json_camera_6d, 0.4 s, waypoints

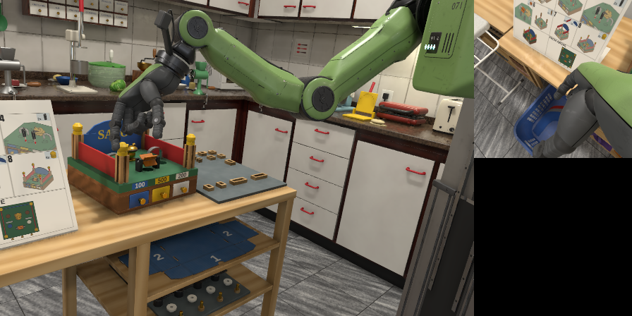R -174 -35 639, 4 93 -37, -89 20 41, 51, tips 15 1 124, 15 92 125, 7 44 74, -10 40 65. Base. Camera 1225, 12 -95 -28
{"arm": {"position": [-0.174, -0.035, 0.639], "rotation": [-0.456, -0.314, -0.833, -0.889, 0.204, 0.410], "gripper": 0.051, "thumb": [0.015, 0.001, 0.124], "index": [0.015, 0.092, 0.125], "middle": [0.007, 0.044, 0.074], "ring": [-0.010, 0.040, 0.065]}, "base": [0.000, 0.000, 0.000]}

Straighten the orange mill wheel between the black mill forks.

{"done": true}
